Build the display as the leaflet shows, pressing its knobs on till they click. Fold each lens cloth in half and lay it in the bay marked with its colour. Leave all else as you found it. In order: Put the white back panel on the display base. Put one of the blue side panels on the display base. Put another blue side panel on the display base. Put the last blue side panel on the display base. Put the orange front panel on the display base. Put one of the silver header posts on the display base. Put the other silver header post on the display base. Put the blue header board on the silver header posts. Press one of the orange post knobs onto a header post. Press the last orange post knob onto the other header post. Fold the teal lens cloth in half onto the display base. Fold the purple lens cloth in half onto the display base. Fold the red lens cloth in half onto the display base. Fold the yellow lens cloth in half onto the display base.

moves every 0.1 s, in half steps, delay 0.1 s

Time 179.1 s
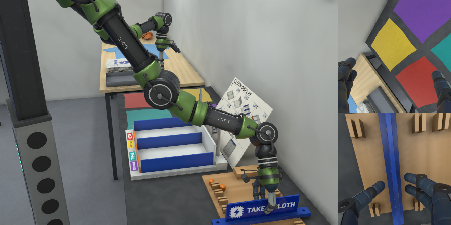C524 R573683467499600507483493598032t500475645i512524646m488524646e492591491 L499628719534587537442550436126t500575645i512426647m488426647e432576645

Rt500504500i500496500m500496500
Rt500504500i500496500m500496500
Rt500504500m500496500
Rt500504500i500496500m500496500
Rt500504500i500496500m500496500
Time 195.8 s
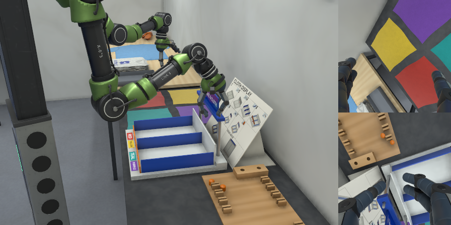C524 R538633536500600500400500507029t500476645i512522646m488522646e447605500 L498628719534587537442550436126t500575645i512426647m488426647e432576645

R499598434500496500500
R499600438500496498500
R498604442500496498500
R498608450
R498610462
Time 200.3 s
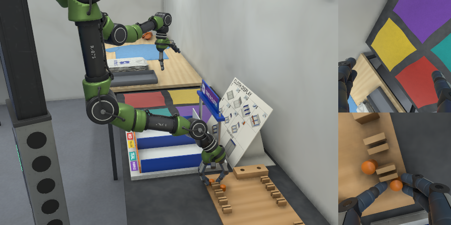C524 R538695517500600500400500504022t500480645i512518646m488519646e443606498 L498628719534587537442550436126t500575645i512426647m488426647e433576645

Rt500504500i500495500m500496500
Rt500504500i500495500m500496500
Rt500499500i500501500m500496500
Ri500501499m500499500
Rt500509497i500492497m500495498
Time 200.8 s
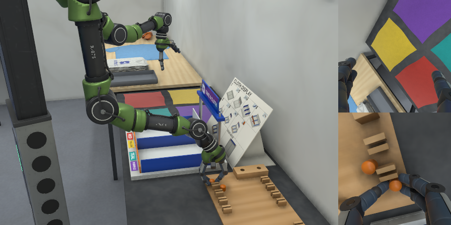C524 R538695517500600500400500504015t500483646i512515647m488515646e443606498 L498628719534587537442550436126t500575645i512426647m488426647e433576645

Rt500519492i500485494m500489495
Rt500516494i500487496m500491496
Rt500515494m500490496
Rt500515494i500486495m500489496
hold
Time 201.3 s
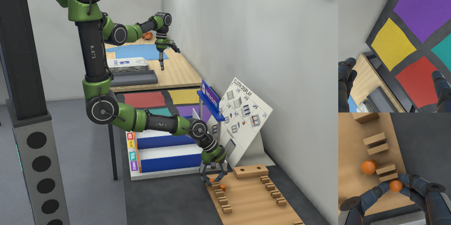C524 R538695517500600500400500504012t500485645i512514646m488514646e443606498 L498628719534587537442550436126t500575645i512426647m488426647e433576645

hold
R500494498
R500490498
R498486500
R498482500
R498478500
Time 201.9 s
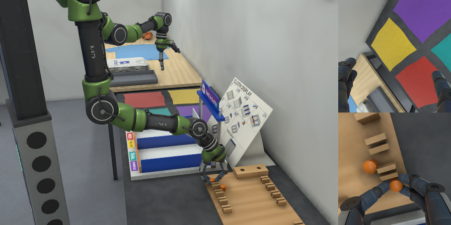C524 R538693517500600500400500504011t500485645i512514646m488514646e442606498 L498628719534587537442550436126t500575645i512426647m488426647e433576645

R498474498
R500464500
R500452502
R500430508
R500414510
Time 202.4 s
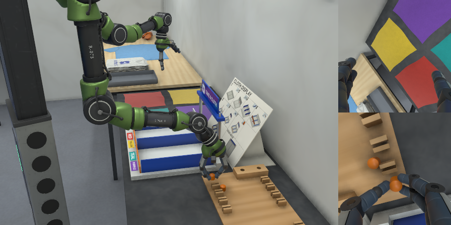C524 R538687518500600500400500504011t500485645i512514646m488514646e440606497 L498628719534587537442550436126t500575645i512426647m488426647e433576645

R501404514
R503400516t500517492i500484493m500487494
R507398520500498500500t500519491i500482492m500485494
R511400524t500521489i500481491m500483493
R517402527t500521490
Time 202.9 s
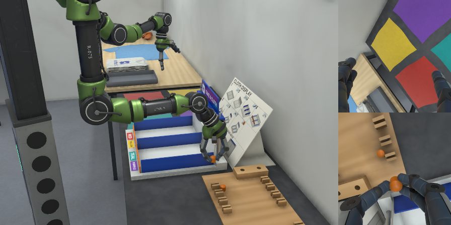C524 R539668521500600500400500504011t500485644i512513646m488514646e438606496 L498628719534587537442550436126t500575645i512426647m488426647e433576645

R519404531
R524406535500498502500
R526408539
R526410539500496500500
R526410543
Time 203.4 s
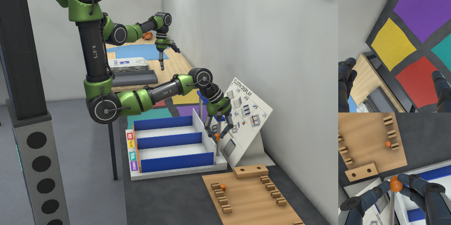C524 R543648528500600500400500503011t500486644i512513646m488514646e445606499 L498628719534587537442550436126t500575645i512426647m488426647e433576645

R526418553500494500500
R525430565500492502500
R519454579500490502500
R514476589500488502500
R508494590502486500500
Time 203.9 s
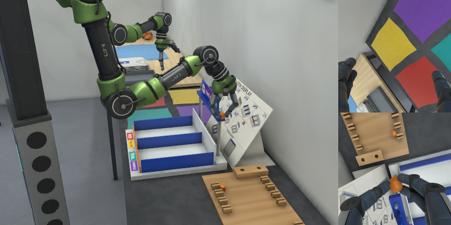C524 R549633540500600499400500498011t500486644i512513646m488514646e457604504 L498628719534587537442550436126t500575645i512426647m488426647e432576645

R504504584502488500500
R499508568502490500500
R496510550
R495508528
R497504512
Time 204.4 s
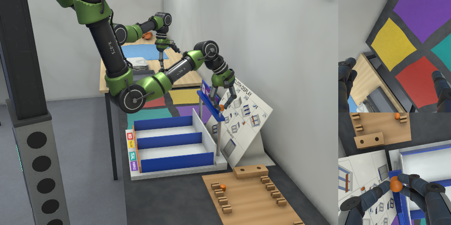C524 R550633557499600499400499490011t500486644i512513646m488514646e462602510 L498628719534587537442550436126t500575645i512426647m488426647e432576645

hold
hold
hold
R498504498
R498508496
R498512496t500520491i500480491
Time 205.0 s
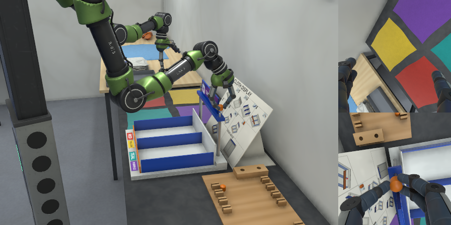C524 R549634558500600500401500490011t500486644i512513646m488514646e462602511 L498628719534587537442550436126t500575645i512426647m488426647e432576645

R498512496
R498512496
R498510496
hold
R500504498
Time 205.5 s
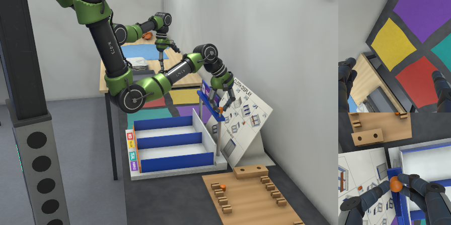C524 R549637558499600500401499490011t500485644i512513646m488514646e462603510 L498628719534587537442550436126t500575645i512426647m488426647e432576645

R500504498
hold
R498504498
R498504498
R498504498
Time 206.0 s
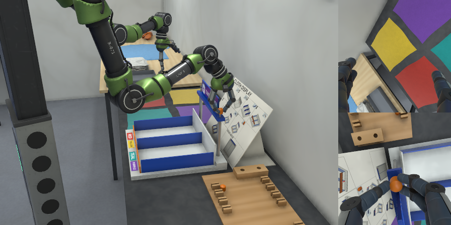C524 R549638558500600500401500490011t500485644i512513646m488514646e461603510 L498628719534587537442550436126t500575645i512426647m488426647e432576645

R498504498
R498504498
hold
hold
R500500498
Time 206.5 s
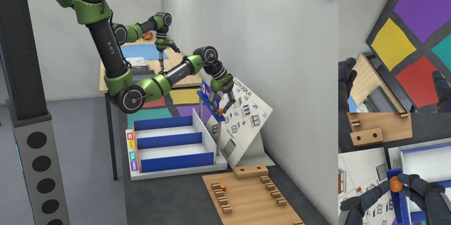C524 R549639558499600500401499490011t500485644i512513646m488514646e461603510 L498628719534587537442550436126t500575645i512426647m488426647e432576645

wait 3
R498500498
R498504498
R498506498
R498506496
R498506496
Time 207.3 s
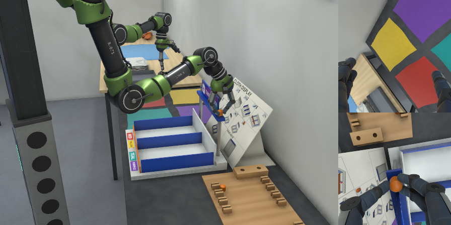C524 R549639558499600500401499490011t500485644i512513646m488514646e461603510 L498628719534587537442550436126t500575645i512426647m488426647e432576645

R498506496
R500506498
R498508498
R498510498
R498512498
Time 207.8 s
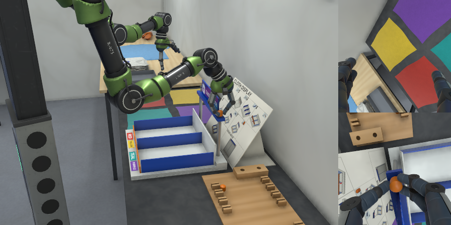C524 R549640558500600500401500490010t500485644i512513646m488513646e461603510 L498628719534587537442550436126t500575645i512426647m488426647e432576645

R498514496
R498516496
hold
hold
Rt500519492i500480491m500484493
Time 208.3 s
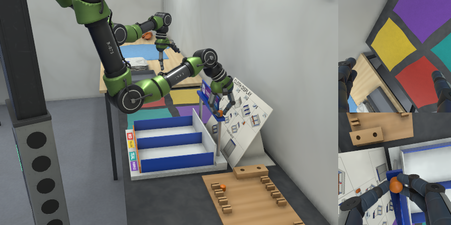C524 R549641558500600500401500490010t500486644i512512645m488513645e461603510 L498628719534587537442550436126t500575645i512426647m488426647e433576645

hold
hold
R498514496
R498516496
R498518496
hold
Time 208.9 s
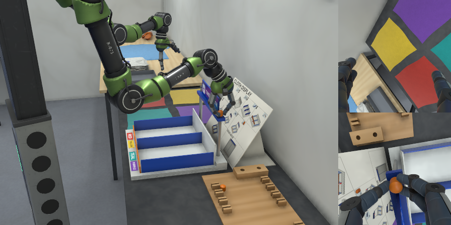C524 R549641558500600500401500490009t500486644i512512645m488512645e461603510 L498628719534587537442550436126t500575645i512426647m488426647e433576645

R496518496
R496520494
R496522494
Rt500521490i500484494
R496522494
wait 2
R496524494
hold
R496526494
R496528494
hold
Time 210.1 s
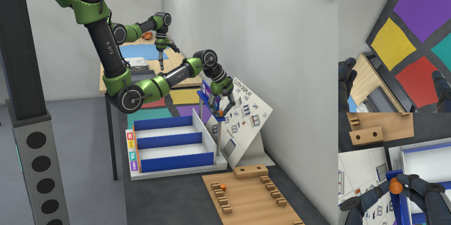C524 R549642558500600500401501490008t500486644i512512645m488512644e461603510 L498628719534587537442550436126t500575645i512426647m488426647e433576645

R496530494
hold
R494530494
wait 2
R496524494
R496520494
R496516494
R496512494
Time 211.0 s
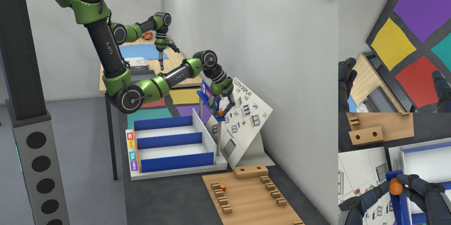C524 R549642558500600500401500490008t500486644i512512645m488512644e461603510 L498628719534587537442550436126t500575645i512426647m488426647e433576645

R496508494
R496506494
R498502496
R498498496
R498494498
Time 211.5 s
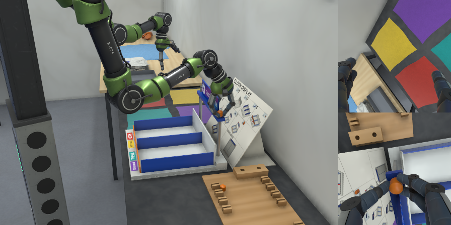C524 R549642558500600500401500490009t500486644i512512645m488512644e461603510 L498628719534587537442550436126t500575645i512426647m488426647e433576645

R498492498
R500492498500500498500t500518492i500485494m500487495
Rt500515494i500487495m500489496
Rt500517492i500485494m500487495
Rt500520490i500484493m500485494
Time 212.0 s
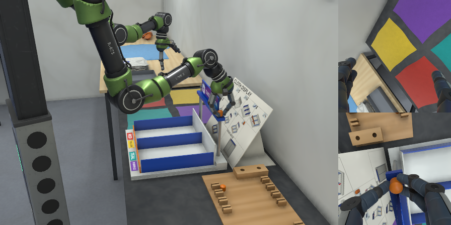C524 R549641558500600500401500490009t500486644i512512646m488513645e461603510 L499628719534587537442550436126t500575645i512426647m488426647e432576645

R498496498t500521490i500483493
hold
R498498498
R498500498m500484494
R498502498
R500504498
R500504498
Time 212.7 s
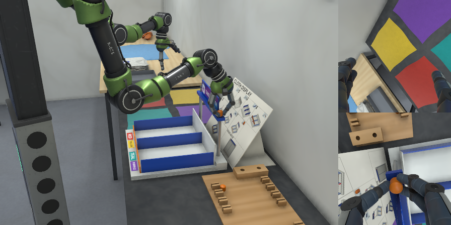C524 R549641558500600500401500490009t500486644i512512646m488512645e461603510 L498628719534587537442550436126t500575645i512426647m488426647e432576645

hold
Rt500515493i500487494m500489495
Rt500514494i500488495m500490496
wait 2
Rt500507497i500494498m500495498
Rt500501500i500499500m500499500
Rt500499500i500501500m500501500
Rt500498500i500503500m500503500
Rt500497500i500504500m500504500
Rt500497500i500504500m500504500
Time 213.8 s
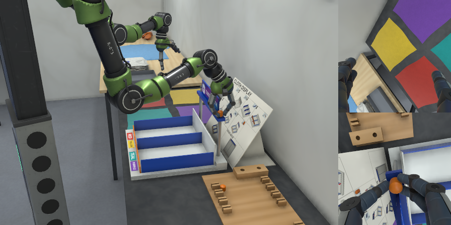C524 R549641558500600500401500490013t500484645i512513646m488514645e461603510 L498628719534587537442550436126t500575645i512426647m488426647e432576645

Rt500497500i500504500m500504500
Ri500504500
Rt500498500m500502501
Ri500503500m500502501
R498498498t500498501i500502501m500502501
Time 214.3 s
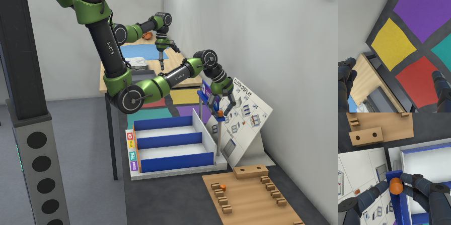C524 R549642558500600500401500490022t500480645i512519646m488519645e461603510 L498628719534587537442550436126t500575645i512426647m488426647e432576645

hold
R498496498
hold
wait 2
R500492498
R500482496
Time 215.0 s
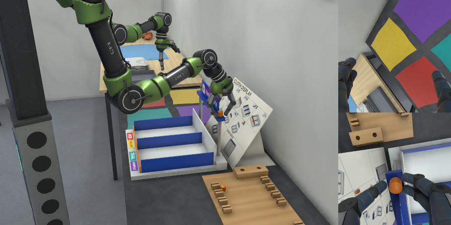C524 R549641558500600500401500490026t500478646i512521647m488521646e461603510 L498628719534587537442550436126t500575645i512426647m488426647e432576645

R500470496
R498460494500502500500
R497460476500510500500
R498466452500520500500
R497478424500532500500
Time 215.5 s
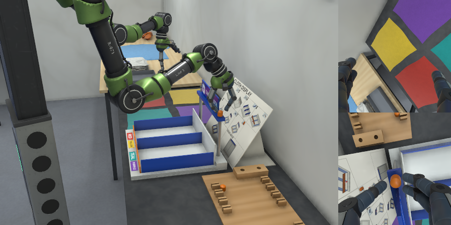C524 R549635556500600500400500493026t500478646i512521647m488521646e461603510 L498628719534587537442550436126t500575645i512426647m488426647e432576645

R498492404500540500500
R496508404500546500500
R496520414500548500500
R495528432500550500500
R496534444498550500500
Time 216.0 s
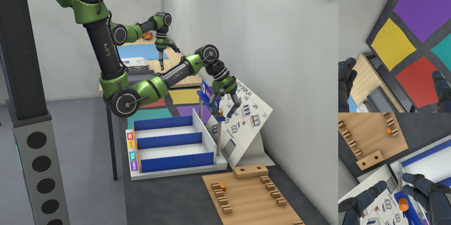C524 R549635539500600500403500523026t500478646i512521647m488521646e458604506 L498628719534587537442550436126t500575645i512426647m488426647e432576645

R496538452498550500500
R496540458498550500500
R496542460500550500500
R496542460500550500500
R496542462500548500500
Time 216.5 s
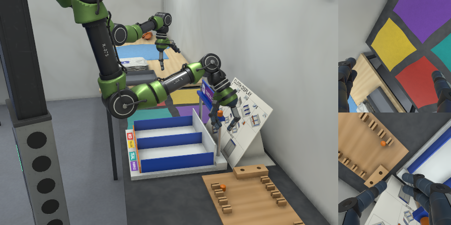C524 R548643530500600500417500556026t500478646i512521647m488521646e456604504 L498628719534587537442550436126t500575645i512426647m488426647e432576645

R494544462500548500500
R494544464498548500500
R495544466498550500500
R497544468500550500500
R497546470500550500500
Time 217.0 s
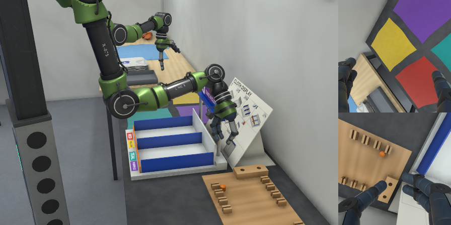C524 R548653522500600500442500581026t500478646i512521647m488521646e457604504 L498628719534587537442550436126t500575645i512426647m488426647e432576645

R497548470500550500500
R495548472500550500500
R495546472500550500500
R497544474500548500500
R497542476500548500500
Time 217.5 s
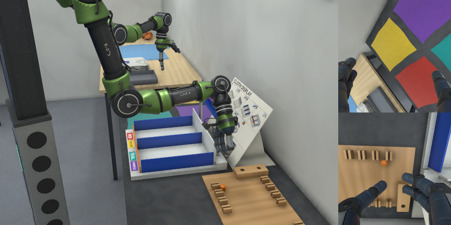C524 R547663517500600500474500597026t500478646i512521647m488521646e461603504 L498628719534587537442550436126t500575645i512426647m488426647e432576645

R495540478500550500500
R497536480500550500500
R497534482500550500500
R497532482500548500500
R497530484500548500500
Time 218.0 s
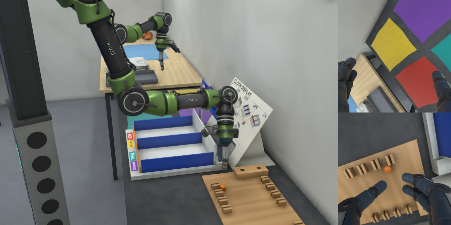C524 R547671513500600501510499599026t500478646i512521647m488521646e466602505 L498628719534587537442550436126t500575645i512426647m488426647e432576645

R497528484500548500500
R497528486500550502500
R497526486500550502500
R497524488500550502500
R497522488500550500500
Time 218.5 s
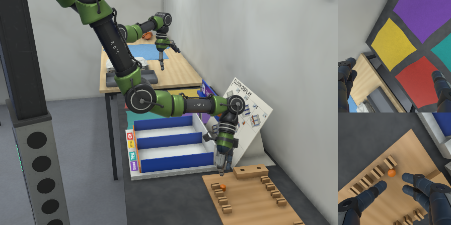C524 R547677510500600500544500590026t500478646i512521647m488521646e472600505 L498628719534587537442550436126t500575645i512426647m488426647e432576645

R498522490500550500500
R498522492500550500500
R498520492500548500500
R498520494500548500500
R498518494500548500500
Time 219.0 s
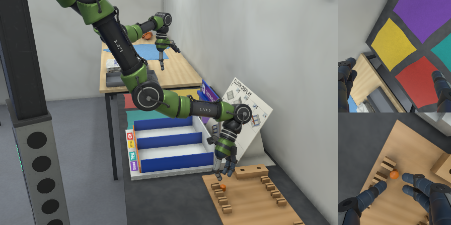C524 R547682508500600500573500568026t500478646i512521647m488521646e479598505 L499628719534587537442550436126t500575645i512426647m488426647e432576645

R496516494500546500500
R498514496500542500500
R498512496500534500500
R498508498500526500500
R498504498500516500500
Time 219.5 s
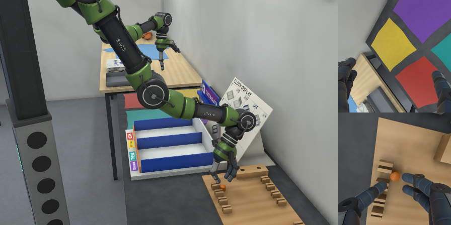C524 R546686508500600500590500543026t500478646i512521647m488521646e483596504 L499628719534587537442550436126t500575645i512426647m488426647e432576645

hold
hold
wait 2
R498502498
R498506498502502500500
R498512498
